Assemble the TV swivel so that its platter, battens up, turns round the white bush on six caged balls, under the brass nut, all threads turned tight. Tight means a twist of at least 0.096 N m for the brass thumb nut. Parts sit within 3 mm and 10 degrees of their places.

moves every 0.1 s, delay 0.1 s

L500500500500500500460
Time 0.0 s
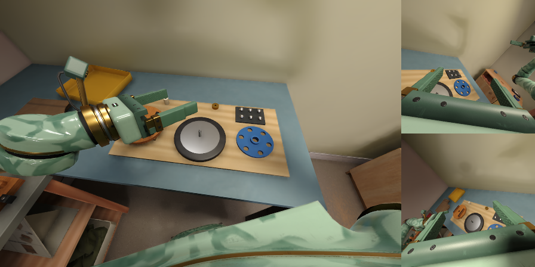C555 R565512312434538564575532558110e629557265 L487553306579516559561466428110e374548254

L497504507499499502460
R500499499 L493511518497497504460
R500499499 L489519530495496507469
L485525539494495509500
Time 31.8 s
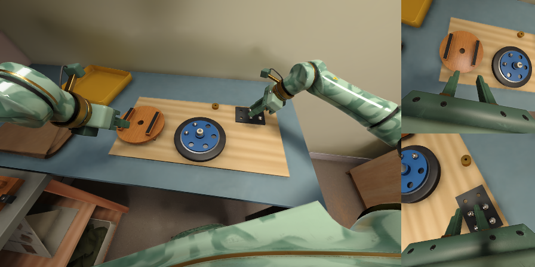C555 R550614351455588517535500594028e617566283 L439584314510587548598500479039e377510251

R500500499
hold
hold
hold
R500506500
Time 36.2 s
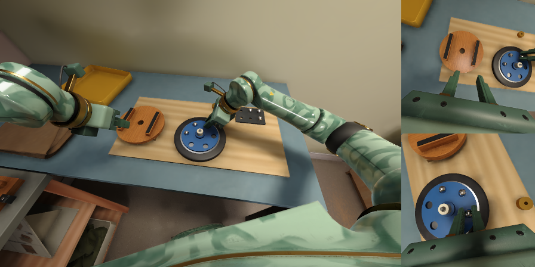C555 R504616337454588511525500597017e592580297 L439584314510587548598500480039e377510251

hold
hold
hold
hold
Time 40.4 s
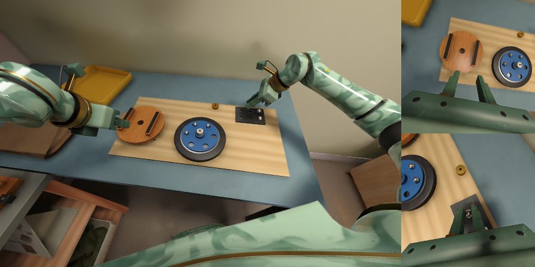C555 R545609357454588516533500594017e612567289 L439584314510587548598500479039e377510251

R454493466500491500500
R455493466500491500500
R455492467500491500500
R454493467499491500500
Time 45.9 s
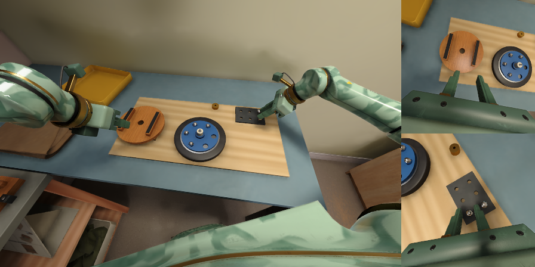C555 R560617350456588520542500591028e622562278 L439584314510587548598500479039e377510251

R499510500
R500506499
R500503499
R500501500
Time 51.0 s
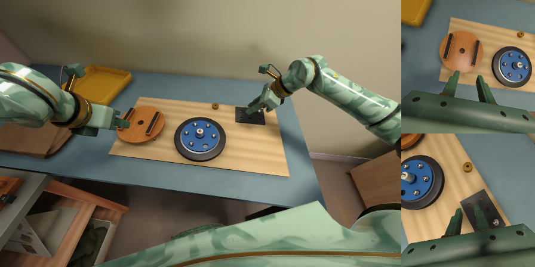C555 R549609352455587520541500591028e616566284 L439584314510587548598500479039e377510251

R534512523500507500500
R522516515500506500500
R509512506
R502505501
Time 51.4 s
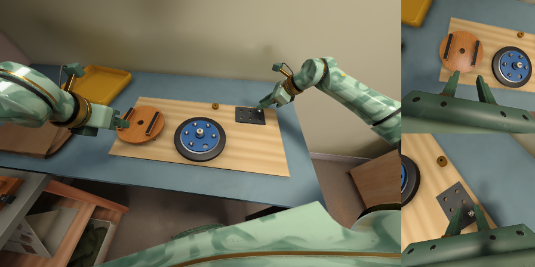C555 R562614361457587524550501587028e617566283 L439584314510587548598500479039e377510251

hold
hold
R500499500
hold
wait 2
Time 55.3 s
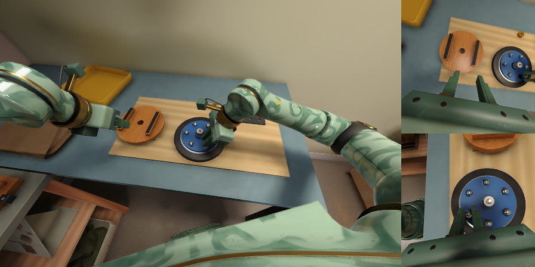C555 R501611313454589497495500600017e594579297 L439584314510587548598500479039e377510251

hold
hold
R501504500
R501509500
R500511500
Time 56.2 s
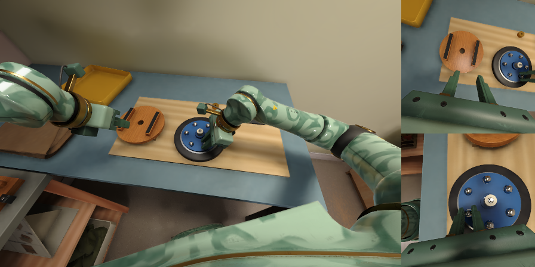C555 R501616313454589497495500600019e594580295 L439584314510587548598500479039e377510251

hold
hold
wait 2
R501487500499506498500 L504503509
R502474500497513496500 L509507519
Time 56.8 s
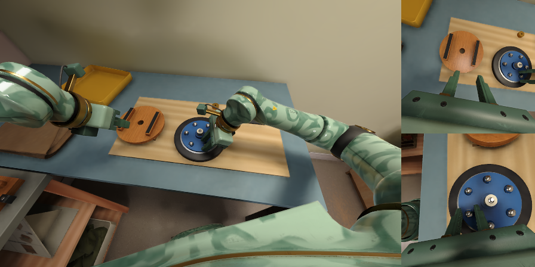C555 R501616313454589498496501600028e594581295 L440584314510587548598500480039e377510251

R503468502496517495500 L513512530
R505468504496518494522 L516515536
R509472508496518494500 L516519537
R514476511496518494500 L516523536
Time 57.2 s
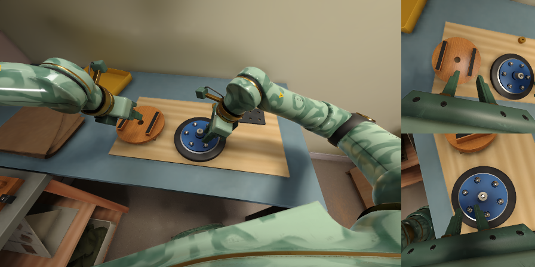C555 R502602315462592503520505598028e592575301 L445590327510588547598500480039e384512262

R520482516495518494500 L514529531
R524486521495518494500 L511532524
R527490523496518494500e508488501 L506530514
R528491523496518494500 L503523506
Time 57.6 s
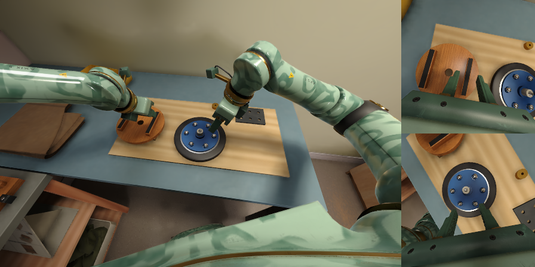C555 R511595322471596506546508588050e593568304 L451602339510588547598500480039e393521273

R528491523496518494500 L500513501
R528491524496518494500
R529491524496518493500
R529491523496518493500e508479503
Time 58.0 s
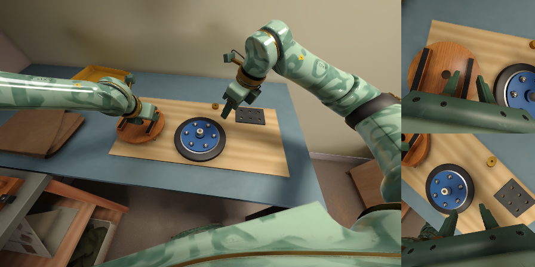C555 R523592333482598506569508572050e596563304 L451607340510587548598500480039e394526276

R528491523496518494500e507479502
R528490523496518494500e506478502
R528490523496518494500e504478503
R527491522496518494500e502481503
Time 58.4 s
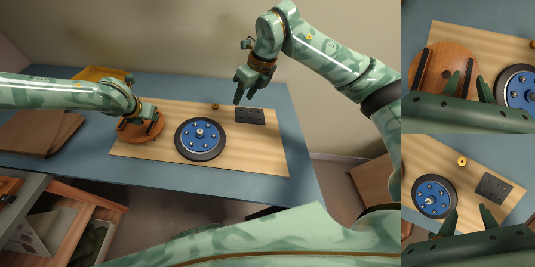C555 R535588343492600504586505551050e599554305 L451608340510587548598500480039e394526276

R523492519497515495500e501483503
R519493515498512496500e501485502
R511496508499507497500e501490501
hold
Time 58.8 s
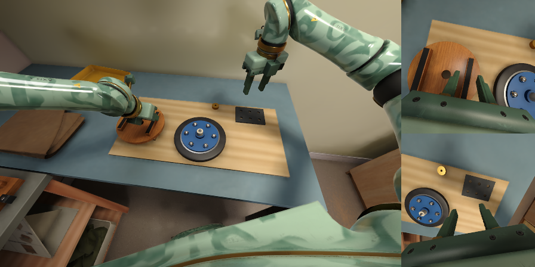C555 R545585351499600500595501532050e600546306 L451607340510587548598500480039e394526275

hold
hold
L501508500
L502516500
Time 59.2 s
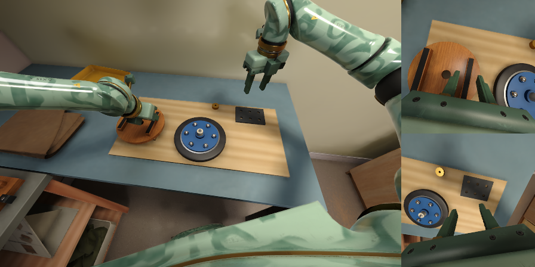C555 R545585351500600500595500531050e600545307 L451607340510587548598500480039e394526275

L501517500
L500512499
L500507499
L500504499
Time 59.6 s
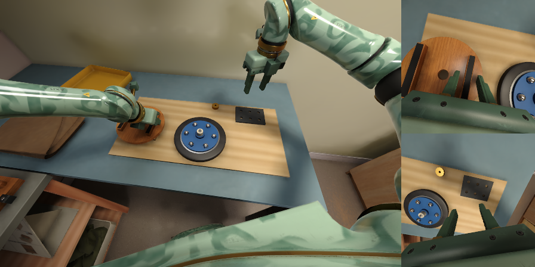C555 R545585351500600500595500531050e600545307 L451614340510587548598500480039e395530277

L500502500
hold
hold
L500499499500500500461
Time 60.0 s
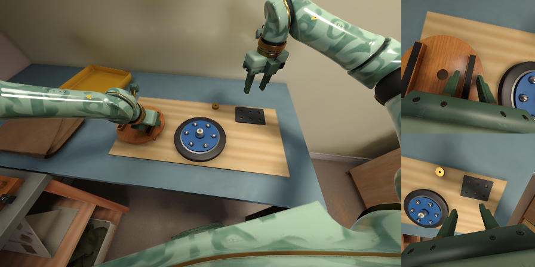C555 R545585351500600500595500532050e600545307 L451615340510587548598500480039e395531277

hold
hold
hold
L500497500
L500487500500502500500
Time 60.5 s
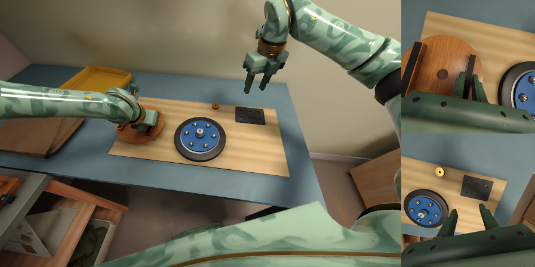C555 R545585351500600500595500532050e600545307 L451615340510587548598500480017e395531277

L503475499501504500500
L515468494501507501500e503475498
L528467489500509501500
L540476485500509501500
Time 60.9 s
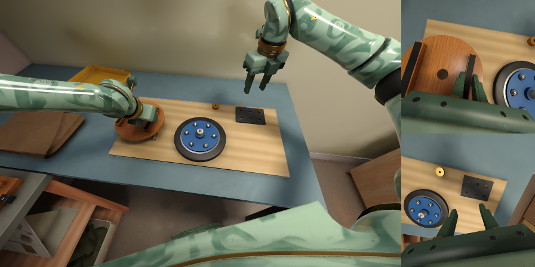C555 R545585351500600500595500532050e600545307 L454607339513587547597499474017e395525276

L545486483500508500500
L548491482501508500500
L548491482501508501500
L549491481501508501500
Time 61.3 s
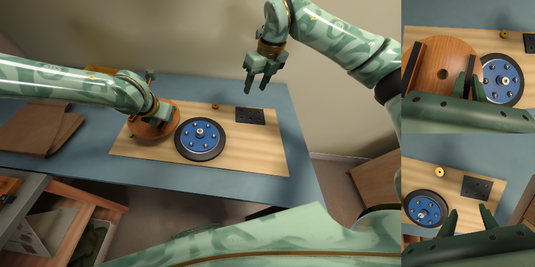C555 R545585351500600500595500531050e600545307 L472600333519587545593500462017e403520280

L548490481500508500500
L547490482500509500500
L547491482501509500500
L547494482501508500500
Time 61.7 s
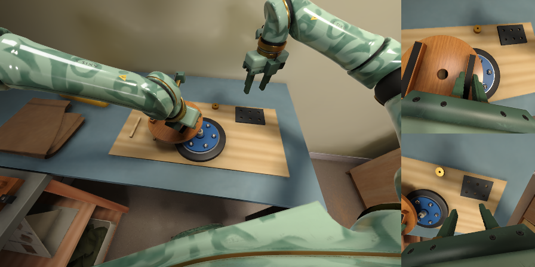C555 R545585351500600500595500532050e600545307 L492597325524587543587500452017e416517285

L544499483501508501500
L529509488500507501500
L513518493500505500500
L503517498501503500500
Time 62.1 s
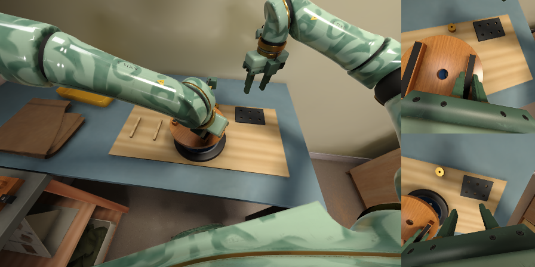C555 R545585351500600500595500532050e600545307 L509597319528587540581501442017e429518288

L499511499501501500500
L499505499
hold
hold
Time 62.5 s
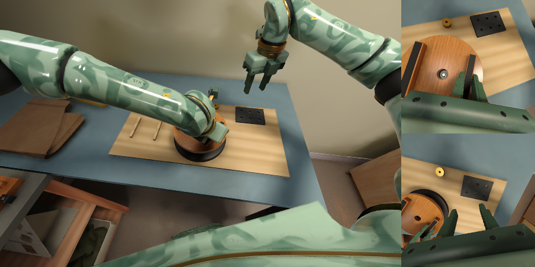C555 R545585351500600500595500532050e600545307 L510603318530587539580500440017e429523289

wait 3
L500500499
L500502499501500501500
L500504499
L500505499
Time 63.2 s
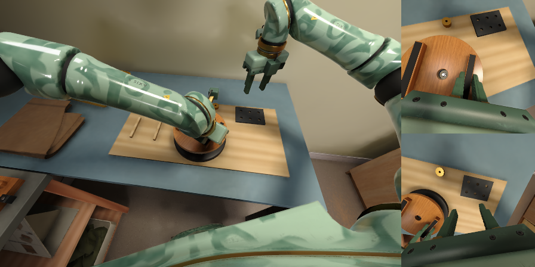C555 R545585351500600500595500531050e600545307 L510604318529587540580501440017e430523289

L499505499
L499504499
L500504500
L500504500
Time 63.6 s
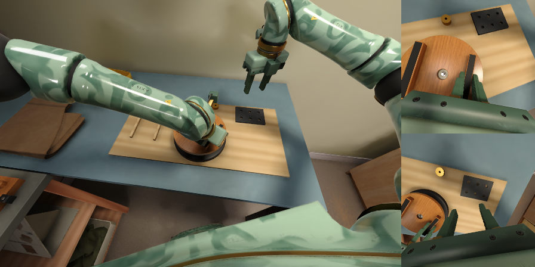C555 R545585351500600500595500532050e600545307 L510606318529587540580501440017e430525290

L500504499500500500512
L500502499
hold
hold
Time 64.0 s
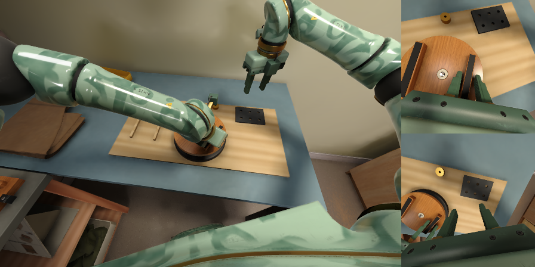C555 R545585351500600500595500532050e600545307 L510608318529587540580501440029e430527290

hold
hold
R491506506500494500500 L498485499500497500500
R481512512500488500500 L493470499500493500500
R475516515500484500500 L478466497500489500500
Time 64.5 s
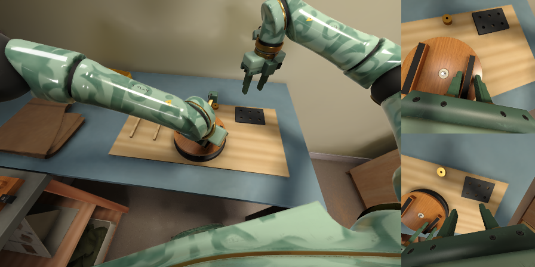C555 R542587353500600500593500537050e598546307 L510604318528587541582501442029e430525290

R473517516500482500500 L461470495500487500500
R474516515501481500500 L450479492500487500500
R476516514501481500500 L444488491500488500500
R477518514501482500500 L442493490500488500500
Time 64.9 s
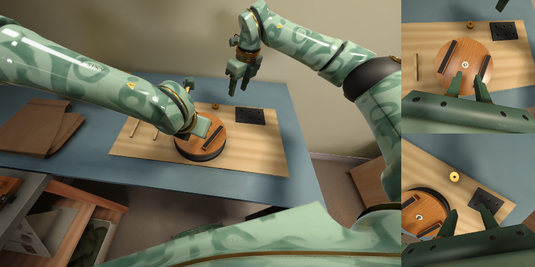C555 R532594359500600500580500560050e588548313 L493593316521587545591501458029e420513285

R476520515501482500500 L441494490499488500500
R475524515501481500500 L441494490500488500500
R475527515500481500500 L441494490500488501500
R479528513500481500500 L441494490499488501500
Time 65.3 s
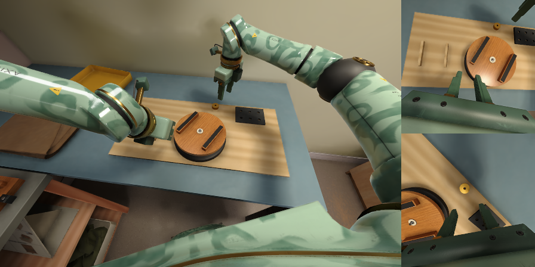C555 R522604366500600500561500579050e576550316 L468591312513586548596500474029e401510275

R483528511501482501500 L441494490499488501500
R490526506501483501500 L442494490500488500500
R495523502501486500500 L442494490500487500500e459511454
R499514501501492500500 L441494489500487500500e459522449
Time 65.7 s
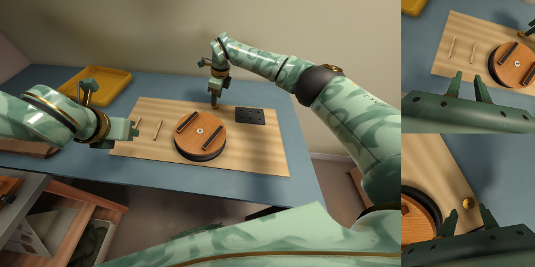C555 R516616369500600499539501592050e566554317 L444588308505587550600500491029e383509259

L441494489499488501500e463527447
L443494489499489501500
L448495490500489501500e479522452
R500499500500500500500 L461497493500492501500e487520466
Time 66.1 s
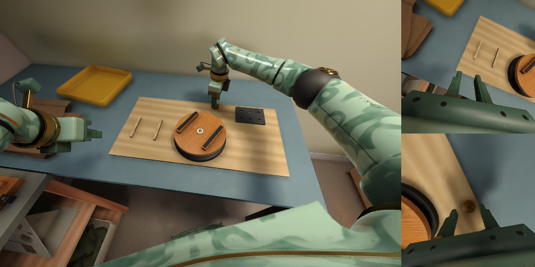C555 R516618370500600500535500594050e565556317 L420585304497587550600500508029e368519236

R500499500 L475498496499495501500
L488499498499497500500
L496499499
hold
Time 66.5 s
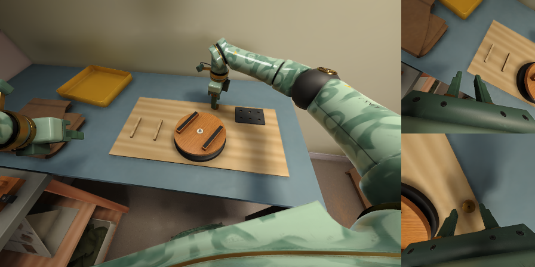C555 R515618370500600500535500594050e564556317 L411585303493587549599500515029e364525226

hold
R501507500e499508499 L500500499
R502515501
R501516500
R500509500
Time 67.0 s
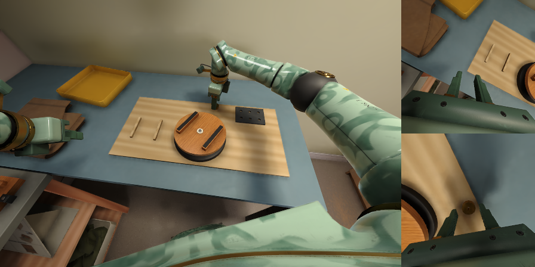C555 R516621370500600500534500594050e564558317 L411584302493587549599500515029e364525226

R500505499
hold
hold
R500499500500499500478
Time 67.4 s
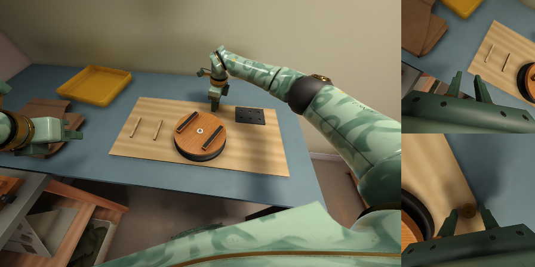C555 R516624370500600500535500594050e563560316 L411584302493587549599500515029e364525226

hold
R500499500500500500500
hold
R501497499500499500497
R501487499500493500500
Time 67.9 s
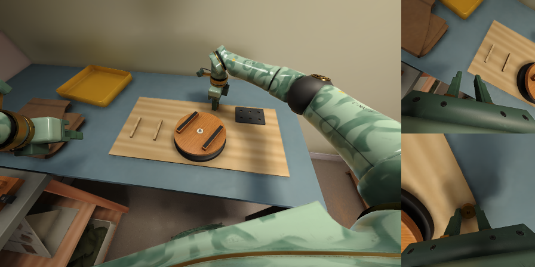C555 R516624370500600500534500594031e563560316 L411584302493587549599500515029e364525226

R500475499500487500500
R499467499500483500500
R499466497500481500500
R498469492500480500500
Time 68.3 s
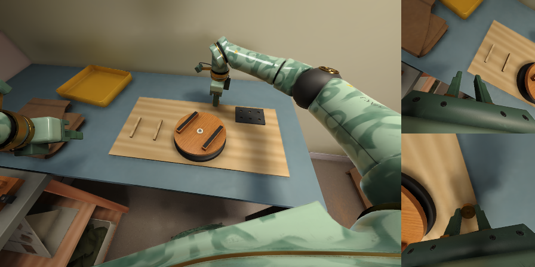C555 R516616370500600500518500598031e565555317 L411584302493587549599500515029e364525226

R495475486500480500500
R492481478500480500500
R489486472500480500500
R488489469499481500500
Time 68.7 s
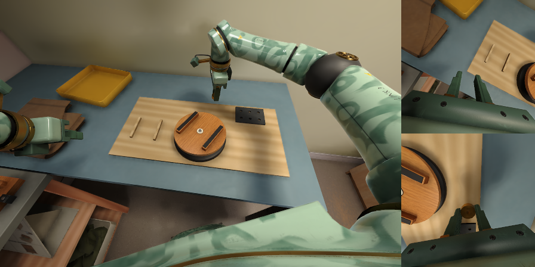C555 R514605364500600501489499599030e569548318 L411584302493587549599500515029e364525226

R488490468499481500500
R487491467499480500500
R487491467500480500500e502498500
R487490468500481500500
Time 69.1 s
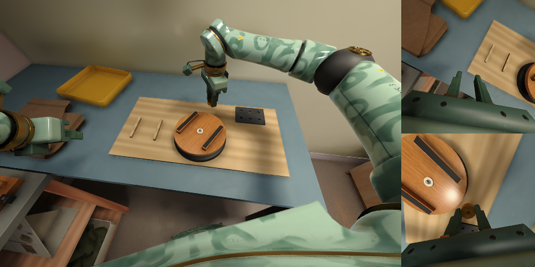C555 R508601351500600500461500592030e573545318 L411584302493587549599500515029e364525226

R487490467500481500500
R487491467499481500500
R488492468499480499500
R490499473500480499500
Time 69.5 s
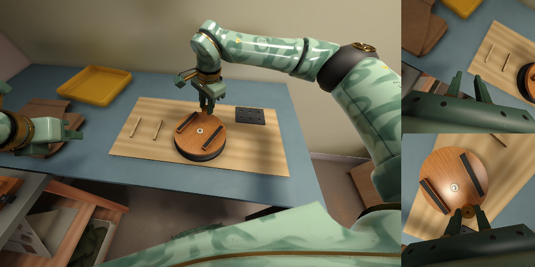C555 R503597337500600500436500577030e572544318 L411584302493587549599500515029e364525226

R492508480500481500500
R495518488499483500500
R498522494499485500500
R499515498500491501500
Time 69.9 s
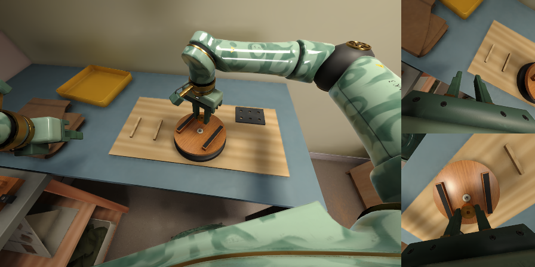C555 R499600329501600500417501556030e570544318 L411584302493587549599500515029e364525226

hold
hold
hold
hold
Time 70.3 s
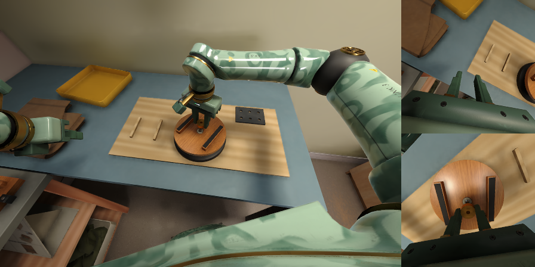C555 R499604328500600500413500549030e571546318 L411584302493587549599500515029e364525226

R499503497
R497505494
R497506494
R498506496
hold
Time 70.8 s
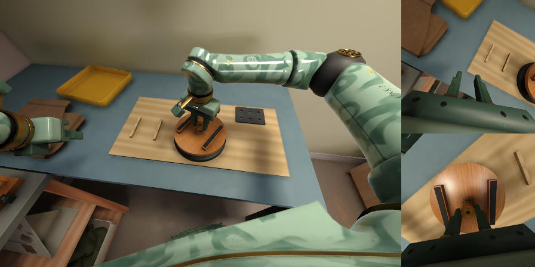C555 R498606326500600500413500550030e570547318 L411584302493587549599500515029e364525226

R500501499
hold
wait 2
R500501500
R500503500
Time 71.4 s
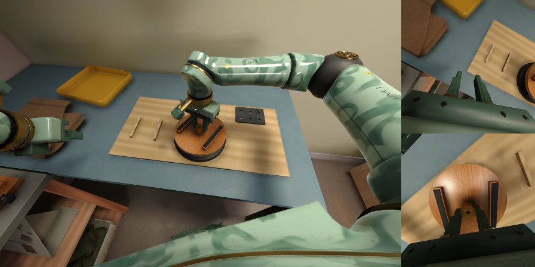C555 R498607326500600500413500550030e570548318 L411584302493587549599500515029e364525226

R500504499
R500504499
R500504499
R500503499e499506499
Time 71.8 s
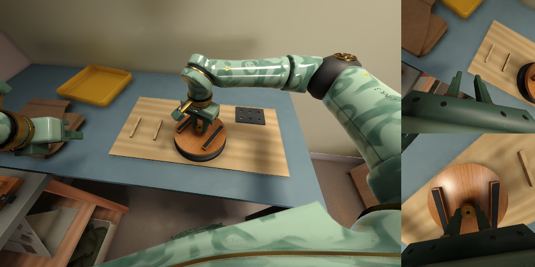C555 R498609326500600500413500550030e569549318 L411584302493587549599500515029e364525226

R500502499500500500506
hold
R500499500
hold
hold
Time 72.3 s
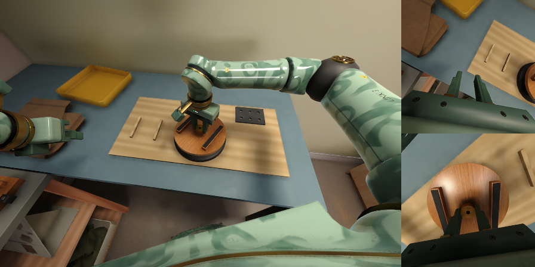C555 R498609326500600500413500550030e569550318 L411584302493587549599500515029e364525226

hold
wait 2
R500500499500512500500
R500501500500534500500
R500502500500551500500
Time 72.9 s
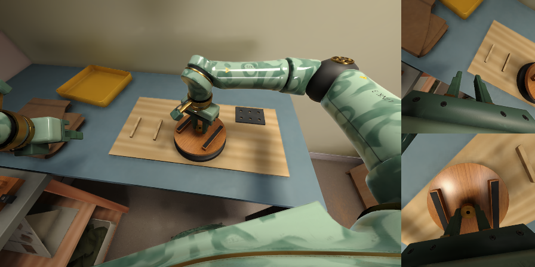C555 R498609326500600500420500560030e569551318 L411584302493587549599500515029e364525226

R500502500500556500500
R500502500499557500500
R500501500500558500500
R500501501500558500500
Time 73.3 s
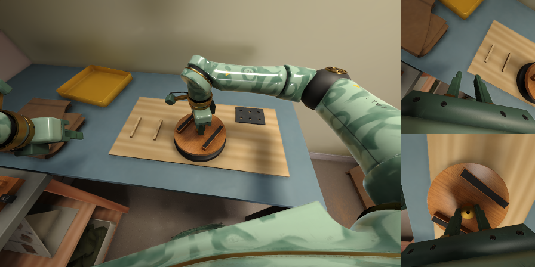C555 R498609326500600500489500599030e569556317 L411584302493587549599500515029e364525226

R500501501500557501500
R500502501500557501500
R501501501500558500500
R501501501500558500500
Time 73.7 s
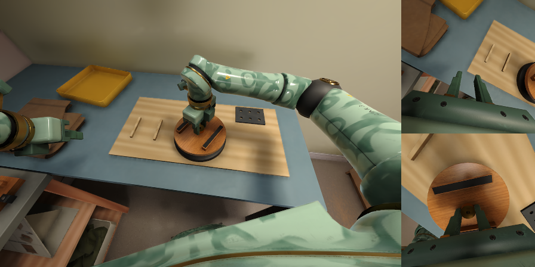C555 R498609326501600500567500575030e569561315 L411584302493587549599500515029e364525226

R501502501500557501500
R501502501500557501500
R501501501499557501500
R501501501499557501500
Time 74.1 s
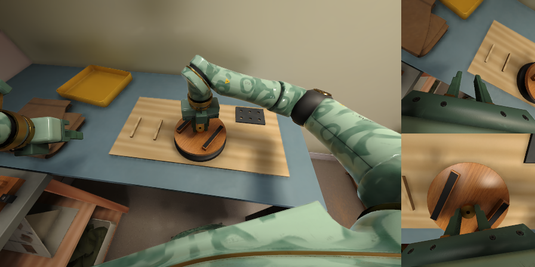C555 R498609326501600500600499501030e568567313 L411584302493587549599500515029e364525226

R502501501500558501500
R502501501500558501500
R502501501500558500500
R502501500500558500500
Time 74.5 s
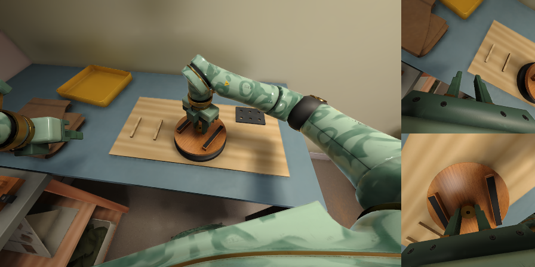C555 R498609326501600499568499426030e567571312 L411584302493587549599500515029e364525226

R502502500500557500500
R502501500500557500500
R502501500500557500500
R502501500500558500500
